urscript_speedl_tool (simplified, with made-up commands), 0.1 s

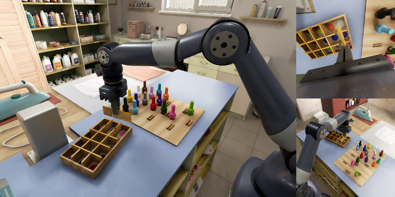R -118 372 531, 1 100 -1, 42 0 91, 3. Base. Camera 492, 1 51 86, 100 -2 0

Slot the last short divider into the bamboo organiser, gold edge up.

speedl(in_tool([0.043, -0.060, 0.085, 0.00, 0.00, 0.00]), a=5)
rq_move(255)
set_base([0.000, 0.000, 0.00])
